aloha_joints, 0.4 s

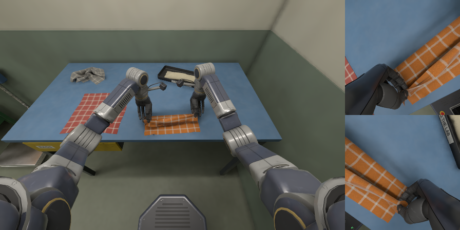R joints 4 56 -28 55 25 -109 13, 536 -122 912, -64 -7 -76, 76 9 -65, 0, tips 16 44 122, 20 58 125, 4 55 123, -12 52 122, -27 54 109. L joints 19 58 -55 67 47 -107 35, 502 124 911, -65 -3 -76, -76 -4 65, 0, tips 16 -43 122, 20 -57 125, 4 -57 125, -12 -53 122, -27 -55 109. Torso joints 608. Base. Head 0 52. Camera 110 0 1462, 61 0 -79, 0 -100 0
[0.332, 1.006, -0.962, 1.176, 0.825, -1.861, 0.619, 0.00, 0.016, -0.043, 0.122, 0.020, -0.057, 0.125, 0.004, -0.057, 0.125, -0.012, -0.053, 0.122, -0.027, -0.055, 0.109, 0.068, 0.970, -0.488, 0.965, 0.428, -1.905, 0.232, 0.00, 0.016, 0.044, 0.122, 0.020, 0.058, 0.125, 0.004, 0.055, 0.123, -0.012, 0.052, 0.122, -0.027, 0.054, 0.109, 0.608, 0.000, 0.000, 0.000, 0.000, 0.908]

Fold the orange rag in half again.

[0.253, 1.064, -0.922, 0.967, 0.911, -1.944, 0.557, 0.00, 0.016, -0.053, 0.118, 0.020, -0.050, 0.122, 0.004, -0.054, 0.123, -0.012, -0.053, 0.122, -0.027, -0.055, 0.109, 0.007, 1.080, -0.472, 0.704, 0.466, -1.964, 0.191, 0.00, 0.017, 0.052, 0.118, 0.020, 0.049, 0.122, 0.004, 0.054, 0.123, -0.013, 0.052, 0.122, -0.027, 0.054, 0.109, 0.608, 0.000, 0.000, 0.000, 0.000, 0.908]
